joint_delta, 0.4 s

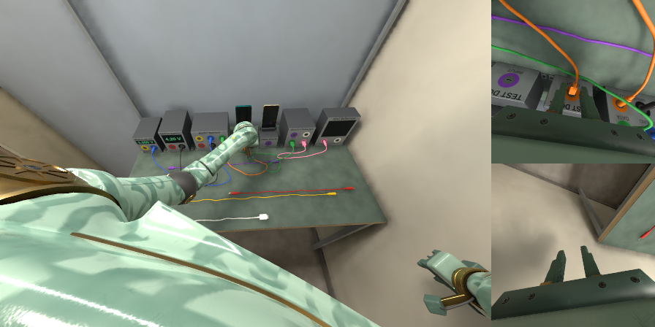R joints -14 38 5 130 58 -111 82, 341 -393 145, 36 -19 -91, 46 89 0, 30. L joints 30 11 -19 70 21 -84 72, 579 280 51, 43 24 -87, -50 86 -1, 26. Torso joints 429. Base. Head 27 54. Camera 103 33 656, 52 26 -81, 45 -89 0

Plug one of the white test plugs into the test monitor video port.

R620388380474450332669500 L458488531641531366529500 B500500500 E499500
